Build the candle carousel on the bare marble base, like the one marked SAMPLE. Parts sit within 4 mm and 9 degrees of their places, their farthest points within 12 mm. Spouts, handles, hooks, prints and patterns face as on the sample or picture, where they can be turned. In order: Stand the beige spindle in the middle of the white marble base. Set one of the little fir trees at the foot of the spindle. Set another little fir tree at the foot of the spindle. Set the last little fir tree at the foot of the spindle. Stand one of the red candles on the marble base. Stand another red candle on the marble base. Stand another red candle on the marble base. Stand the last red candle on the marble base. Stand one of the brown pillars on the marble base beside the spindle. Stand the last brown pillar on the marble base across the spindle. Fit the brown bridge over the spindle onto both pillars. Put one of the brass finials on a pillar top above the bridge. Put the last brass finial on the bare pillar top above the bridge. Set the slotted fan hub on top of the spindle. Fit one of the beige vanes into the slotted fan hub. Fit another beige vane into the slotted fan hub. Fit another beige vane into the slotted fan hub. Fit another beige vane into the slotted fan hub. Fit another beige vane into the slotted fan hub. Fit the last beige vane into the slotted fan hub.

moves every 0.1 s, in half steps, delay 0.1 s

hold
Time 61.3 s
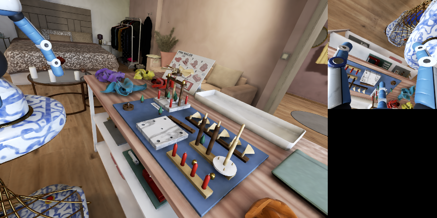C528 R440526308500600501445500584142t500418647i571541647m429541647e359466310

Re500494509
Re501486522
hold
hold
hold
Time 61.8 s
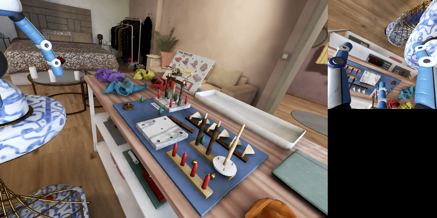C528 R440526308500600501445500584142t500418647i571541647m429541647e359464313

B500499500
B502494500
B506484500
B511472500
B515461500
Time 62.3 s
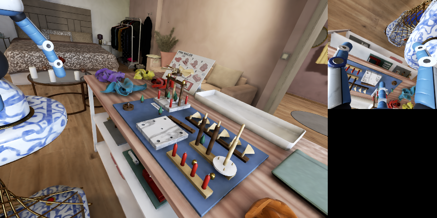C528 R443526305500600500445500584142t500418647i571541647m429541647e361464311

B518452500
B520446500
B522441499
B523439499
B523438500
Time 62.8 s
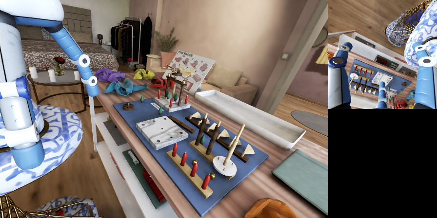C528 R467526288500600501446500584142t500418647i571541647m429541647e384464295

B522440500
B521443500
B519450500
B516458500
B512467500
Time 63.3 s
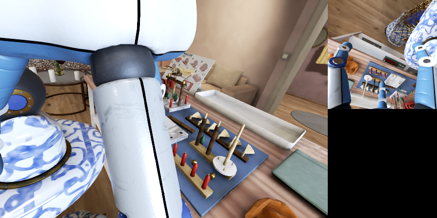C528 R493526269500600501446499584142t500418647i571541647m429541647e410464276

B508478500
B504489500
hold
hold
hold
